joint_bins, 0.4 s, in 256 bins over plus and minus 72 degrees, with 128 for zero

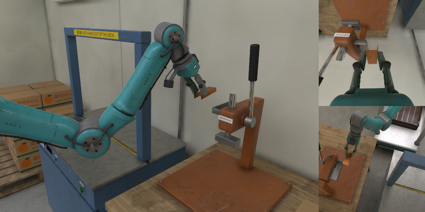R joints 27 61 87 10 -112 -21, 1022 -318 380, 58 -11 -81, 2 99 -12, 32. Camera 378 -818 602, 63 70 -34, 74 -67 1

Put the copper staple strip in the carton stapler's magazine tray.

128 152 76 126 139 125 0
